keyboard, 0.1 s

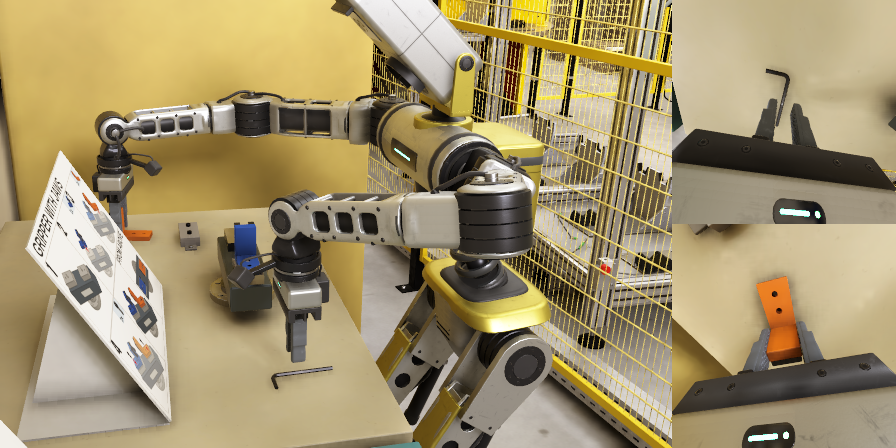R -438 583 1487, 0 100 0, 3 0 -100, 36. L -43 567 971, 0 100 1, -27 -1 96, 20. Base. Camera 611, 1 36 93, 100 -3 0

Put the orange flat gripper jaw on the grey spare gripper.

R> x10 L> f1
